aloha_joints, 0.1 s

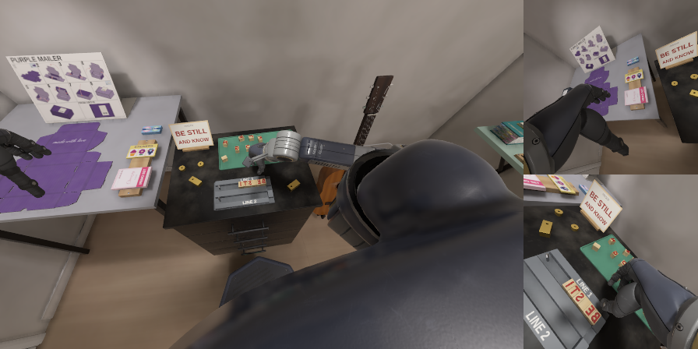R joints 76 64 -105 119 35 -62 55, 437 -215 898, 0 10 -100, 100 0 0, 17, tips 15 24 125, 15 70 126, 6 43 73, -10 40 66, -21 39 60. L joints 55 84 -55 102 65 -97 35, 511 263 1141, 0 0 -100, -100 0 0, 96, tips 15 12 123, 21 -106 124, 4 -106 125, -13 -107 122, -28 -104 102. Torso joints 599. Base. Head -31 57. Camera 93 -36 1447, 47 -28 -84, -51 -86 0
[0.968, 1.458, -0.956, 1.776, 1.142, -1.689, 0.610, 1.00, 0.015, 0.012, 0.123, 0.021, -0.106, 0.124, 0.004, -0.106, 0.125, -0.013, -0.107, 0.122, -0.028, -0.104, 0.102, 1.325, 1.115, -1.835, 2.072, 0.604, -1.088, 0.951, 0.18, 0.015, 0.024, 0.125, 0.015, 0.070, 0.126, 0.006, 0.043, 0.073, -0.010, 0.040, 0.066, -0.021, 0.039, 0.060, 0.599, 0.000, 0.000, 0.000, -0.534, 0.996]

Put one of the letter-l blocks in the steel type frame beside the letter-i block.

[0.967, 1.458, -0.956, 1.774, 1.141, -1.688, 0.609, 1.00, 0.015, 0.012, 0.123, 0.021, -0.106, 0.124, 0.004, -0.106, 0.125, -0.013, -0.107, 0.122, -0.028, -0.104, 0.102, 1.423, 1.312, -1.879, 1.941, 0.999, -0.766, 0.482, 0.18, 0.015, 0.024, 0.125, 0.015, 0.069, 0.126, 0.006, 0.044, 0.074, -0.010, 0.040, 0.066, -0.022, 0.039, 0.059, 0.599, 0.000, 0.000, 0.000, -0.533, 0.996]
